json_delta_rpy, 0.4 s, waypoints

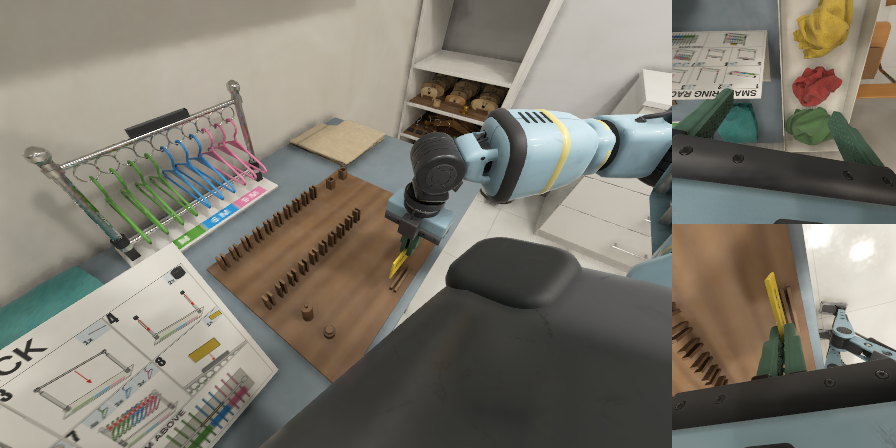R 361 -370 110, 0 0 -100, -97 -23 0, 4. L 314 443 462, 0 0 -100, 0 100 0, 110. Base. Head -37 47. Camera 188 -48 540, 54 -41 -73, -61 -80 0

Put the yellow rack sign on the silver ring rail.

{"right": {"position": {"x": 66.5, "y": -34.9, "z": 80.1}, "rotation": {"roll": -0.1, "pitch": 0.5, "yaw": -10.1}, "grip": 0.00}, "left": {"position": {"x": 0.3, "y": -0.1, "z": -0.2}}}
